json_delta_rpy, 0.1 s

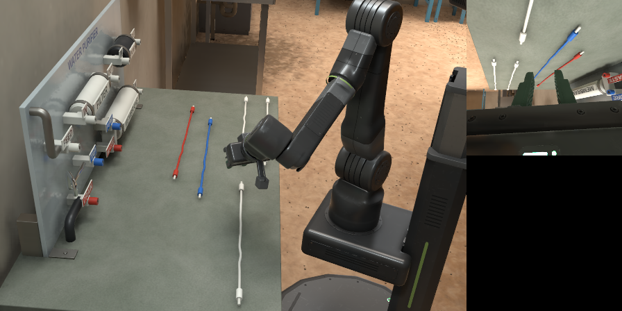R 328 249 129, 53 -46 -71, 67 74 2, 30. Base. Camera -177 1373 890, 36 -78 -52, -90 -44 5

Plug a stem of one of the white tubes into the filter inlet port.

{"arm": {"position": {"x": 1.2, "y": -10.8, "z": -11.2}, "rotation": {"roll": 0.8, "pitch": 0.9, "yaw": -6.3}}}
